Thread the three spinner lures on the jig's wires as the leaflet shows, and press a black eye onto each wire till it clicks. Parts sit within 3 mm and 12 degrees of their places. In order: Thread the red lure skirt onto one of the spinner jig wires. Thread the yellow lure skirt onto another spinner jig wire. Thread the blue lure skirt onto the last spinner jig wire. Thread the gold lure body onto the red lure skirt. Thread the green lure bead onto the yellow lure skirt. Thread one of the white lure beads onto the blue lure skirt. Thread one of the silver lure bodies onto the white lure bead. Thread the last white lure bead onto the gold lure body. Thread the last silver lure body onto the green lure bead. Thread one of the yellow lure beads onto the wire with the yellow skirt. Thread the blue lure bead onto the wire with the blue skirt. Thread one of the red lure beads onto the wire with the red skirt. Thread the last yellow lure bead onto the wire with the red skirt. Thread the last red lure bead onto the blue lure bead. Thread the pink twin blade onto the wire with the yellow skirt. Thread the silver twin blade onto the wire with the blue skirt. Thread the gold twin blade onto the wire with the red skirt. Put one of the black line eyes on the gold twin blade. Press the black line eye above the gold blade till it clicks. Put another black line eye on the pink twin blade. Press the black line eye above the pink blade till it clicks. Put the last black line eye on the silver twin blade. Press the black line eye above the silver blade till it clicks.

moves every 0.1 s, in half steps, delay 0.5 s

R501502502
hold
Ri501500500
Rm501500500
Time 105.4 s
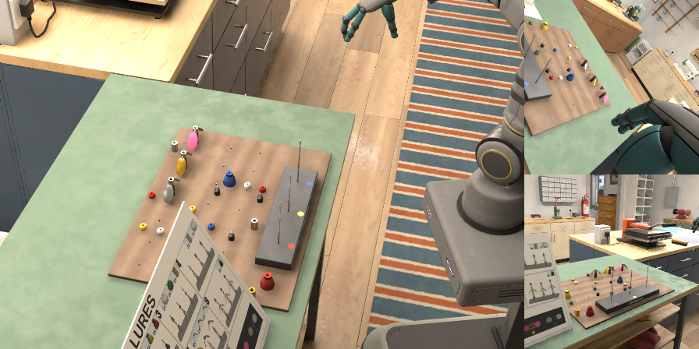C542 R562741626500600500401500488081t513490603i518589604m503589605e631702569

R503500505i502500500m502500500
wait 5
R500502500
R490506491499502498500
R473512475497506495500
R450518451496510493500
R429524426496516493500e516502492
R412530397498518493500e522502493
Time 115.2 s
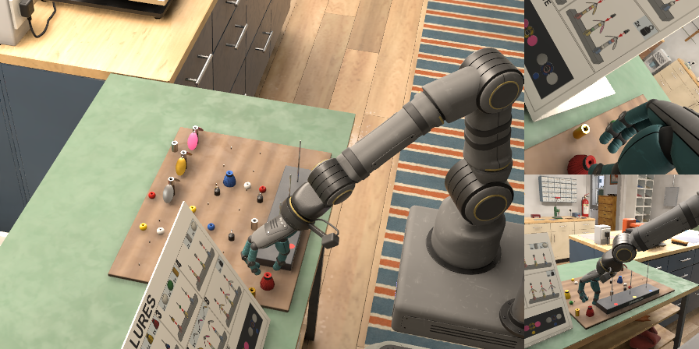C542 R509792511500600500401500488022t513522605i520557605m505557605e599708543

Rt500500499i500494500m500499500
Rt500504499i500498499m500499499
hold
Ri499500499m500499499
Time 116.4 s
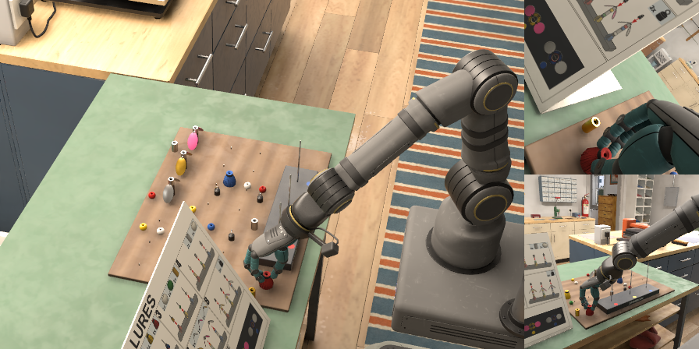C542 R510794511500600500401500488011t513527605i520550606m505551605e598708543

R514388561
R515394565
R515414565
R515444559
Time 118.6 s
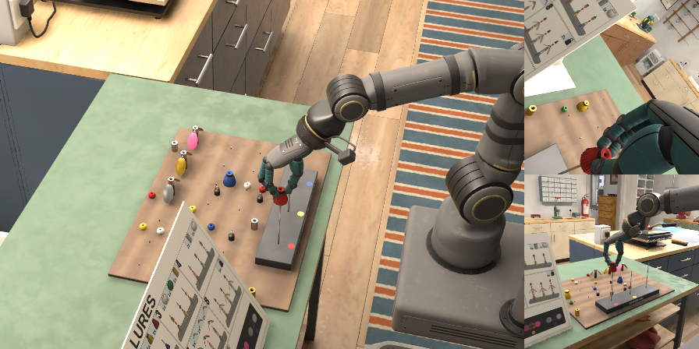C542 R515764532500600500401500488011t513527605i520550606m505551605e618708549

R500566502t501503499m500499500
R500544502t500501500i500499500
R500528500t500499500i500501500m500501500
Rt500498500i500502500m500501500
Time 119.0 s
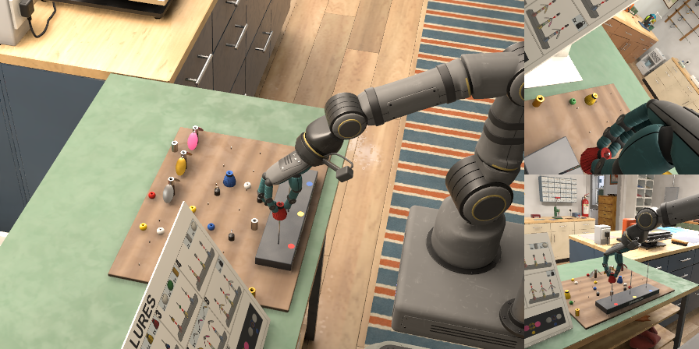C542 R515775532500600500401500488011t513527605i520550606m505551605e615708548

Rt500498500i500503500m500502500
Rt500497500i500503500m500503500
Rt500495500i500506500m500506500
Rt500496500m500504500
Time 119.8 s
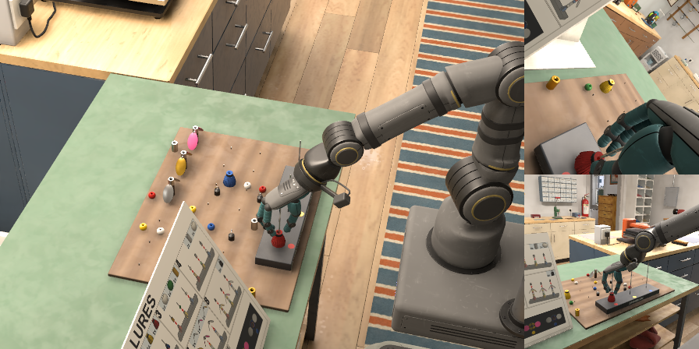C542 R515787532500600500401500488016t512524605i520553606m505554605e611707548

R498444501
R498408501
R492384500
R479372495
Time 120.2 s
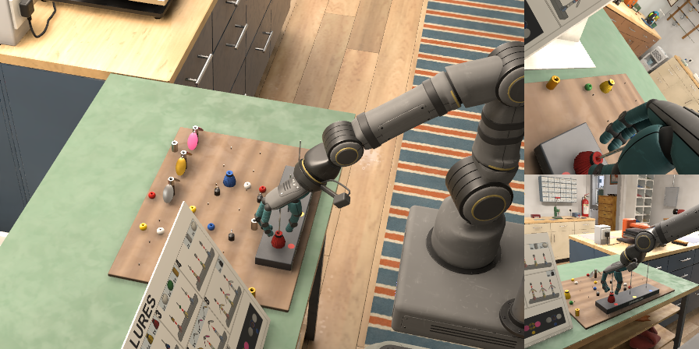C542 R515787532500600500401500488023t512521605i520557606m505557605e612707548

R452390484
R419422470
R394474462
R385524458
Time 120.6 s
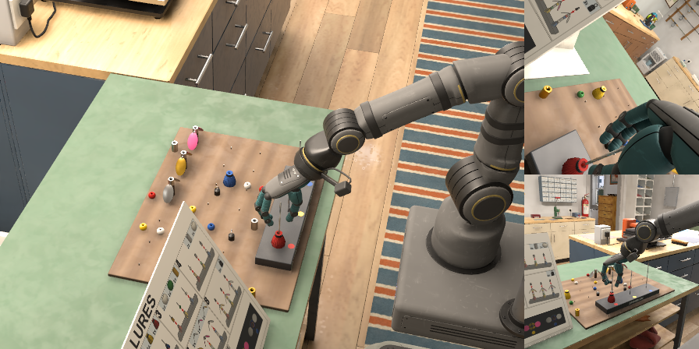C542 R515775532500600500401500488023t512521605i520557606m505557605e615708548

R387562458
R392584462
R396594463
R400596464e391544466
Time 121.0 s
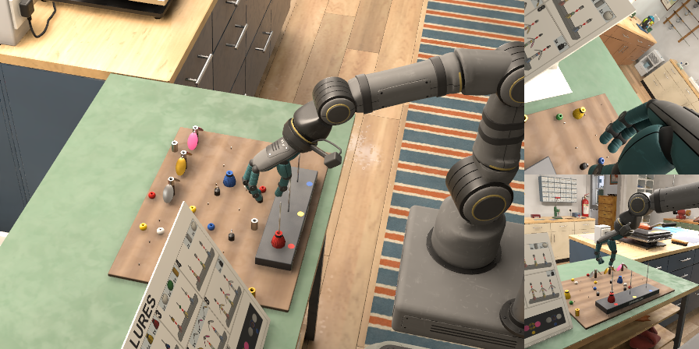C542 R505761528500600500401500488023t512521605i520557606m505557605e607707547

R409588468
R428572475
R452548484
R475526492
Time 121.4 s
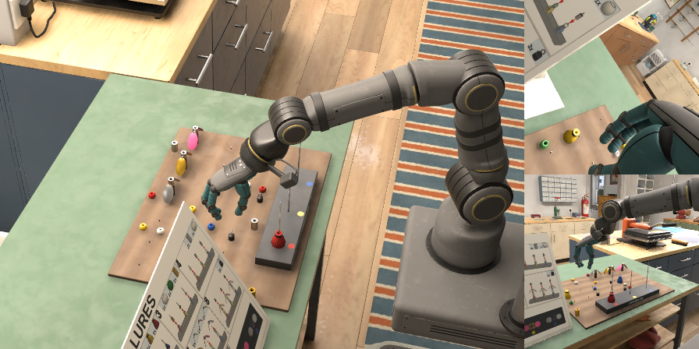C542 R487771521501600500401501488023t512521605i520557606m505557605e588711543

hold
R496504501
hold
hold
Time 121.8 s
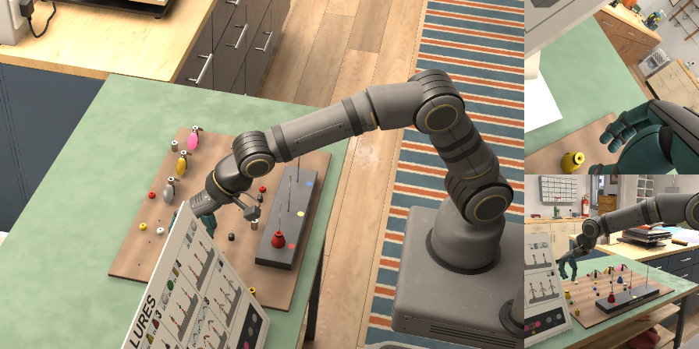C542 R475784517501600500401501488023t512521605i520557606m505557605e575717538

R501510502
R503522503
R503540503
R501550502
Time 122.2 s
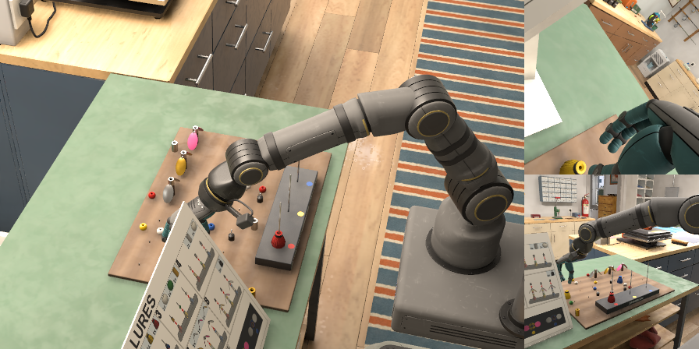C542 R473785516500600500401500488023t512521605i520557606m505557605e573718538

R501550502
R501542502t500504500i500496500m500497500
R502528500t500506500i500494500m500495500
R502518500t500506500i500494500m500495500
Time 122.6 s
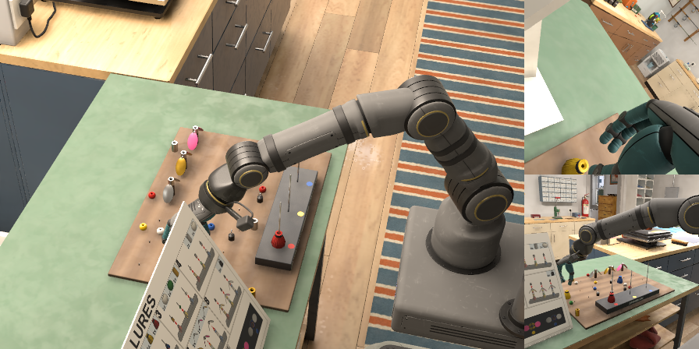C542 R474788516500600500401500488023t512521605i520557606m505557605e573719538

R500508500t500506500i500493500m500494500
Rt500506500i500494500m500494500
Rt500501500i500497500m500497500
Rt501505498i500498498m500499498
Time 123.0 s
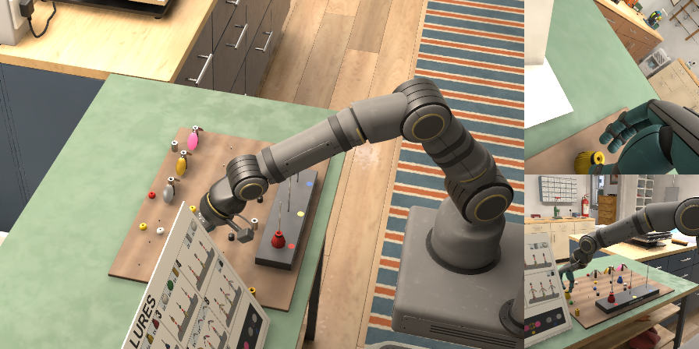C542 R474795516500600500401500488018t512524605i520554606m505555606e571720537

R500502502m500499498
Ri499499499
R500492502
R501476502
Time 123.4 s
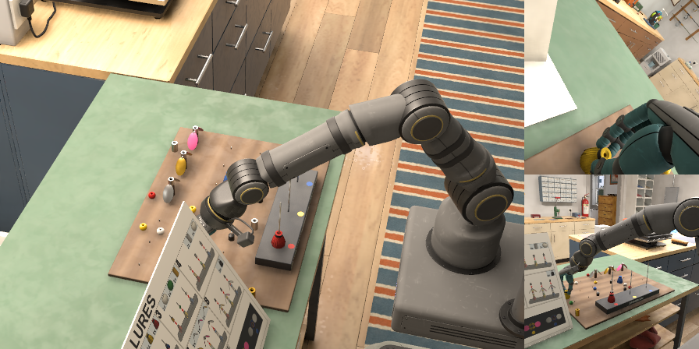C542 R474796516500600500401500488011t512527606i520549606m505550606e571720537

R513458513
R536440531498498500500
R560434551
R579432566500496500500
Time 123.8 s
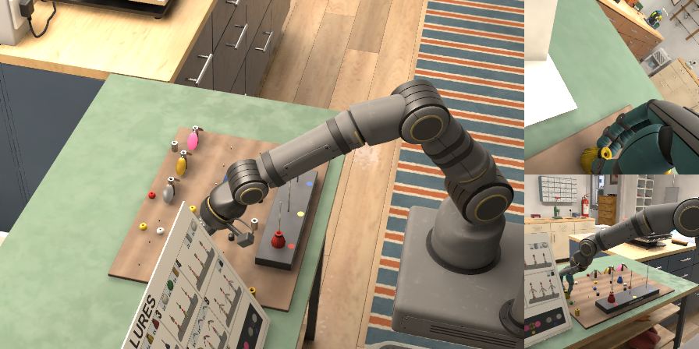C542 R474796516500600500401500488011t513528604i520550605m505551605e571720537

R590434573500494500500
R595436576
R597438577500494498500
R596438579
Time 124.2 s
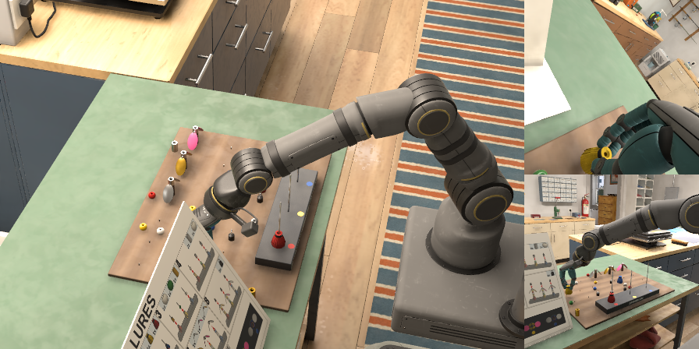C542 R478789520500600500401500488011t513528604i520551606m505551605e577716540

R596438579500494498500
R596438579
R597438577500494498500t500503499i500497499
R594440578
